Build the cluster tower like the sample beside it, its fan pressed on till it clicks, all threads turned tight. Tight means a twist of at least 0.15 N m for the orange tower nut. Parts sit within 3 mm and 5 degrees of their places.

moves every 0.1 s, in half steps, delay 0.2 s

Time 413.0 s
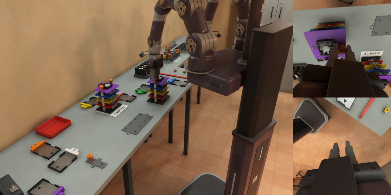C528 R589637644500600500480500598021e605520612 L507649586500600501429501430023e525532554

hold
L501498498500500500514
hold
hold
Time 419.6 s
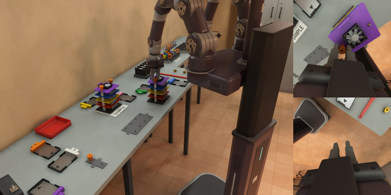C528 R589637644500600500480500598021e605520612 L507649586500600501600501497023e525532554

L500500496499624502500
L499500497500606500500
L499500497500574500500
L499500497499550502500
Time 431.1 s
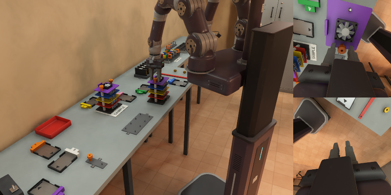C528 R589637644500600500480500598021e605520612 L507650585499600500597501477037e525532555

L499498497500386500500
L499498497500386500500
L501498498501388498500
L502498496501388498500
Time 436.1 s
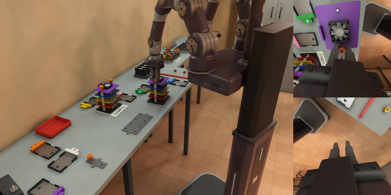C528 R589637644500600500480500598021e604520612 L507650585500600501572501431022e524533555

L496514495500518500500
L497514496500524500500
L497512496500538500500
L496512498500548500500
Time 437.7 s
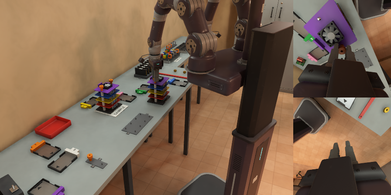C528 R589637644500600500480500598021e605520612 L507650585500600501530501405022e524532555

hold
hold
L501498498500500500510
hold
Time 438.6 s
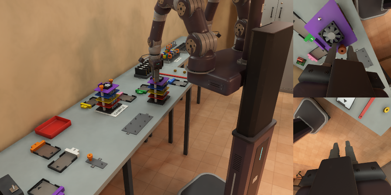C528 R589637644500600500480500598021e605520612 L507650585500600500530500405032e525532554

L475446457500484500500
L455464426500474500500
L443494404500466500500
L437518396500464500500
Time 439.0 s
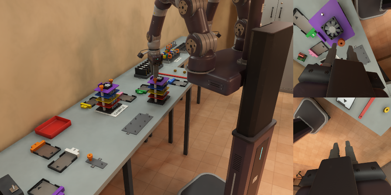C528 R589637644500600500480500598021e605520612 L504640580500600501537501407032e524524546

L437528394498462499500
L437528394497462501500
L438528392497462501500
L438528395499462502500
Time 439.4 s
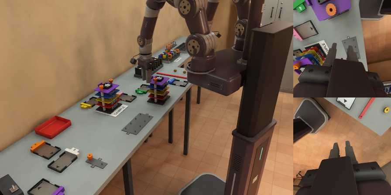C528 R589637644500600500480500598021e605520612 L491643559501600501560500420032e514524536

L437528394499462502500
L437528394499462502500
L435528393497462501500
L436528395497462501500
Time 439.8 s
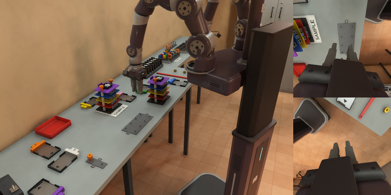C528 R589637644500600500480500598021e605520612 L478649537501600502579500439032e503529523

L436528395497462501500
L437530394499462502500
L437528394499462502500
L437528394496462503500
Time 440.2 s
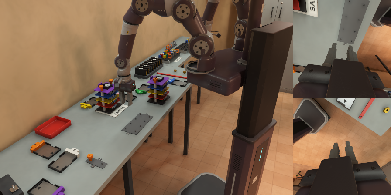C528 R589637644500600500480500598021e605520612 L465655516501600501593500462032e494536509

L436528395496462503500
L436530395497462501500
L436528395499462502500
L437528394499462502500
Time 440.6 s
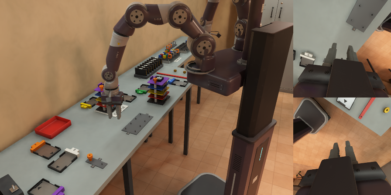C528 R589637644500600500480500598021e605520612 L452661494500600501599500488032e487545495

L435528393497462501500
L439530397497464501500
L443528406497466501500
L452528420498470504500
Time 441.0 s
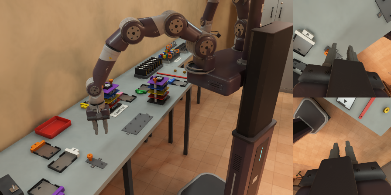C528 R589637644500600500480500598021e605520612 L439667472501600501599499515032e483560482

L468532445498480504500
L484532471499490502500
L495520488
hold
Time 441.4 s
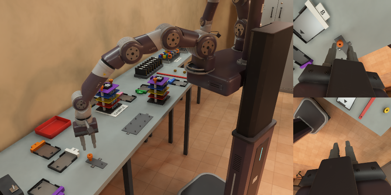C528 R588637644500600500480500598021e605520612 L430673458500600501595499533032e482574476

hold
hold
hold
hold
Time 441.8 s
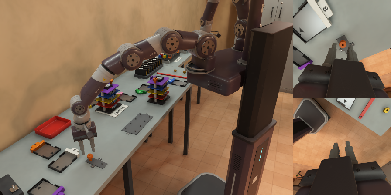C528 R589637644500600500480500598021e605520612 L430675457500600501594500533032e482575475

L504498502
L504496502
hold
hold
hold
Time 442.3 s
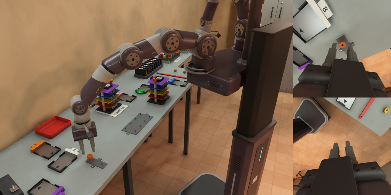C528 R589637644500600500480500598021e605520612 L430674457500600501594500533032e482575476

L504504500500474500500
L504512500499454502500
L504524500497458501500
L504532500500476500500
L504532500
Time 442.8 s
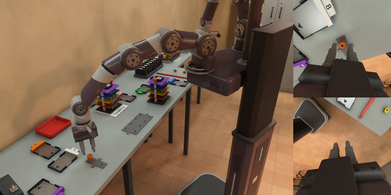C528 R589637644500600500480500598021e605520612 L430677457499600500586500552032e482577476

L503524499
L503512499
hold
hold
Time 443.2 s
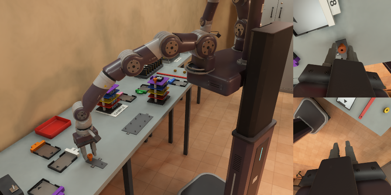C528 R588637644500600500480500598021e605520612 L430683457500600501582500557032e482583476

hold
L502498501500500500468
hold
hold
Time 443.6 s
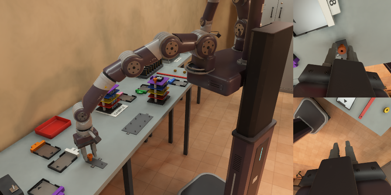C528 R589637644500600500480500598021e605520612 L430683457500600500582500557023e482583476

hold
L503480499
L503452499
L510424515500496500500
L526412541500490500500
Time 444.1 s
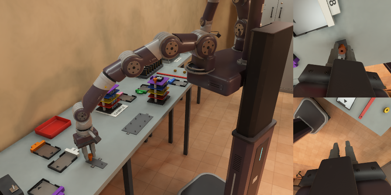C528 R588637644500600500480500598021e605520612 L430681457500600500582500557022e482579476

L545420569500484500500
L559444593501476498500
L566464606502474496500
L569470609501472498500
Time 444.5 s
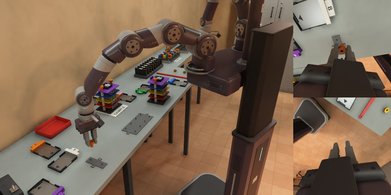C528 R589637644500600500480500598021e605520612 L436665467498600500577502564022e484556483

L567470608501472498500
L569470609501472498500
L569470609501472498500
L569472609501472498500
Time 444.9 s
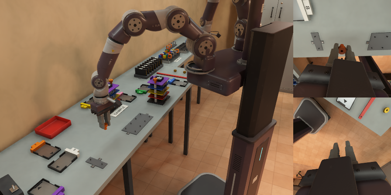C528 R588637644500600500480500598021e605520612 L448659490499600499562501578022e488543497

L569472609503472499500
L567472608503474499500
L567470608503472499500
L565470607501472498500
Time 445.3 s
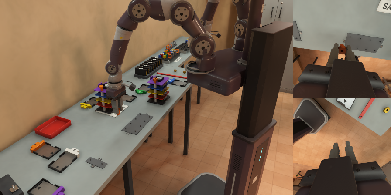C528 R589637644500600500480500598021e605520612 L462654513499600499546501589022e495534511

L567472608501472498500
L567472608503474499500
L566472610503472499500
L566472610503472499500
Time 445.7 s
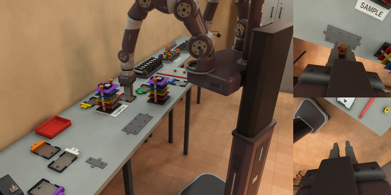C528 R589637644500600500480500598021e605520612 L474648535499600499528502596022e505528526

L567472608501472498500
L565472607501472498500
L564474609503472499500
L564474609503474499500
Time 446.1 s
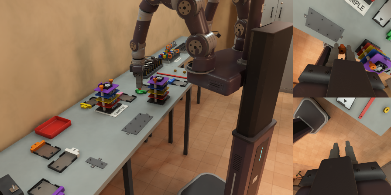C528 R589637644500600500480500598021e605520612 L488643558499600499508502600022e516525538

L564472609503474499500
L564472609503472499500
L565474607503472499500
L566474610501472498500
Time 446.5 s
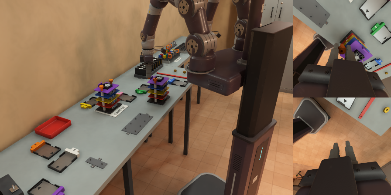C528 R589637644500600500480500598021e605520612 L500637581499600499489501599022e525524549

L556494595501476498500
L541534567503482499500
L523558537503490499500
L509560514503496499500
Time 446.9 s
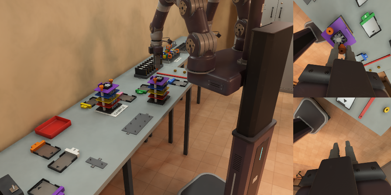C528 R589637644500600500480500598021e605520612 L512635602499600499471501596022e532530559

L501542503
hold
L501504498
L502498496
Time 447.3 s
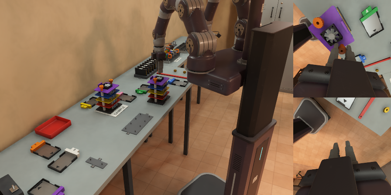C528 R589637644500600500480500598021e605520612 L514646606500600500468500595022e531536563

hold
L505500498
L516506500
L521506500
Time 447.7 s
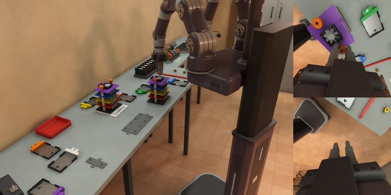C528 R589637644500600500480500598021e605520612 L514646605500600500468500595022e531536563

hold
L504498497501502498500
hold
hold
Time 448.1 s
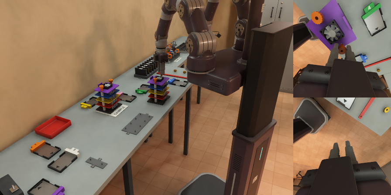C528 R589637644500600500480500598021e605520612 L517647606500600500468500595022e533537564

hold
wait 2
L500498496
hold
hold
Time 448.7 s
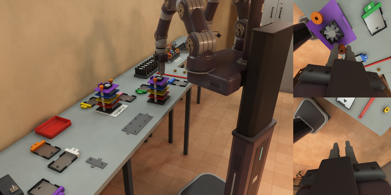C528 R589637644500600500480500598021e605520612 L517647606501600500469500595022e532536563

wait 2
L502500496
hold
L500502496
L500504496
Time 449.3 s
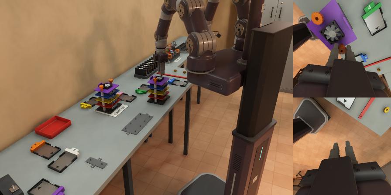C528 R589637644500600500480500598021e605520612 L517647606501600500469500595022e532537563

L499506497
L501504498
L499504497
L500504496
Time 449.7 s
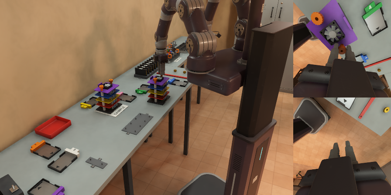C528 R589637644500600500480500598021e605520612 L517648605501600500469500595022e532537564

L500504496
L499498497
hold
hold
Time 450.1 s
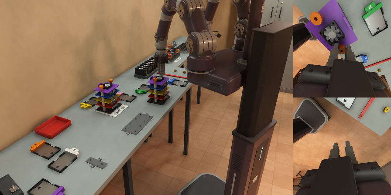C528 R589637644500600500480500598021e605520612 L517649605500600500469500595022e532538564

hold
hold
hold
L499498497500500500507
hold
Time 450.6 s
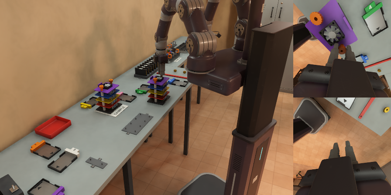C528 R589637644500600500480500598021e605520612 L517649606500600500469500595022e532538564

L499498497500518500500
L499498497500562500500
L500498496500602500500
L500498496500620500500
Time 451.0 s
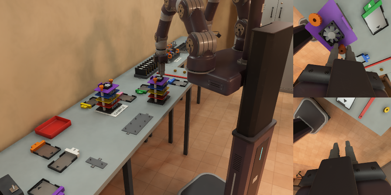C528 R589637644500600500480500598021e605520612 L517649606500600500487500599023e532538564

L499498497500622500500
L500498496500624500500
L500498496500612500500
L500498496500582500500
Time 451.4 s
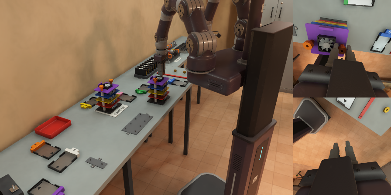C528 R589638644500600500480500598021e605520612 L517649606500600500567500574023e532538564

L500498496500554500500
L500498496500542500500
L500498496500542500500
L500498496500540500500
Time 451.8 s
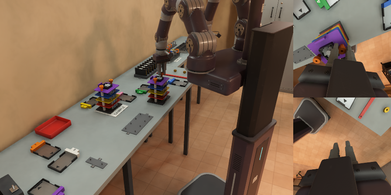C528 R589638644500600500480500598021e605520612 L517649606500600501594500535023e532537564

L498498495500552500500
L497498496500582500500
L499498497500610500500
L499500497500622500500
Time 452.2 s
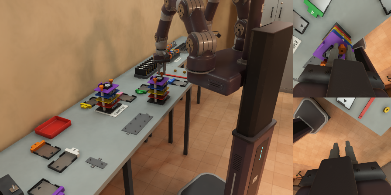C528 R589637644500600500480500598021e605520612 L517649606500600501600500494023e532537564

L497498496500612500500
L497498496500580500500
L497498496500554500500
L500500496500542500500
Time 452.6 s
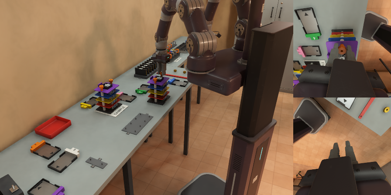C528 R589638644500600500480500598021e605520612 L517649606500600501569500427023e532538564

L498498495500540500500
L498498495500540500500
L498498495500554500500
L500500496499584502500
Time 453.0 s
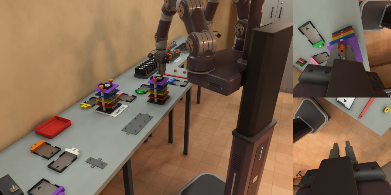C528 R589638644500600500480500598021e605520612 L517649606500600501544501410023e532537564

L499500497499598502500
L497498496500578500500
L498498495500554500500
L498498495500542500500
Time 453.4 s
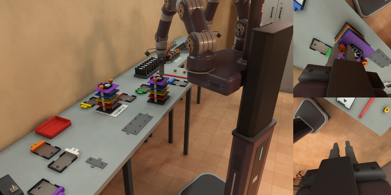C528 R589637644500600500480500598021e605520612 L517649606500600500487501401023e532538564

L500500496500540500500
L500498496500540500500
L500498496500554500500
L498498495500582500500
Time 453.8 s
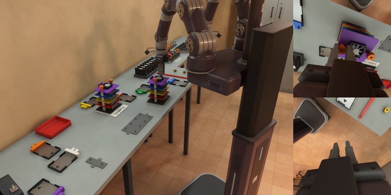C528 R589638644500600500480500598021e605520612 L517649606500600500458501409023e532538564

L500498496500590500500
L499498497500558500500
hold
hold
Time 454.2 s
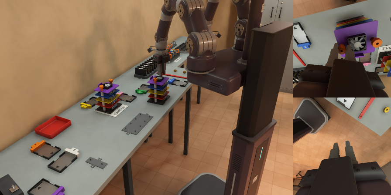C528 R589637644500600500480500598021e605520612 L517649606500600500419500442023e532538564

L500498496500500500514
hold
L499498497500496500500
L499498497500460500500
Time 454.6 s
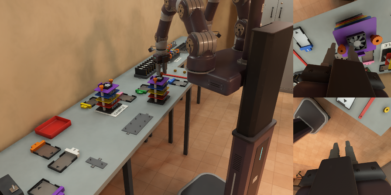C528 R589637644500600500480500598021e605520612 L517649605500600500418500443037e532538564

L499498497500414500500
L499498497500384500500
L501498498500376500500
L501500498500376500500
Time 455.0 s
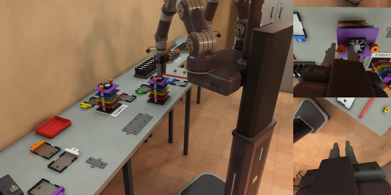C528 R589637644500600500480500598021e605520612 L517649605500600500456500410037e532538564

L502500496500376500500
L500498496500376500500
L499498497500376500500
L499498497500378500500
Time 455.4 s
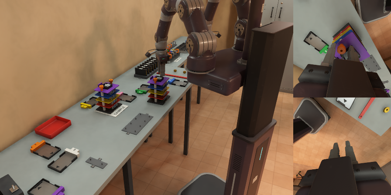C528 R589637644500600500480500598021e605520612 L517649605500600500543500410037e532538564

L501498498500376500500
L501498498500376500500
L501498498498376499500
L499498497498376499500
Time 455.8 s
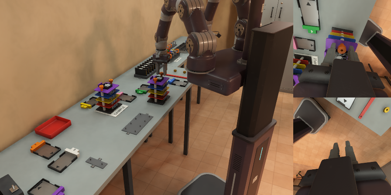C528 R589637644500600500480500598021e605520612 L517649605500600501597500476037e532538564

L499498497500376500500
L500500496500376500500
L502500496500376500500
L502498496500378500500
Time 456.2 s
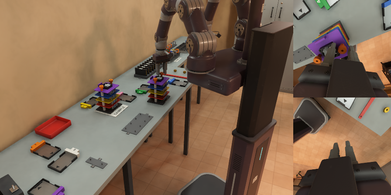C528 R589637644500600500480500598021e605520612 L517649606500600500579500561037e532538564

L499498497500378500500
L499498497500376500500
L499498497500376500500
L501498498500376500500
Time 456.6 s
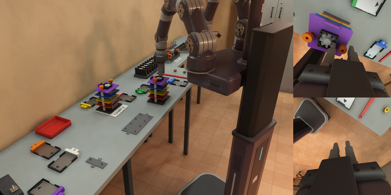C528 R589637644500600500480500598021e605520612 L517649605500600500503500600037e532538564

L501498498500374500500
L501498498499376502500
L500498496499376502500
L500498496500376500500
